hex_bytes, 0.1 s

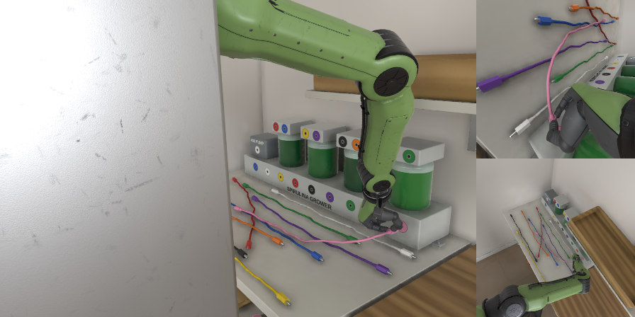R 368 458 833, 73 67 10, -52 46 72, 3, tips 19 33 108, 18 56 110, 6 45 63, -10 43 56. Base. Camera 508, -2 28 96, 100 6 0

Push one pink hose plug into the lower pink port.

7EF7F98088107DA7F4FEB800800800800800800800800800800800800800800800
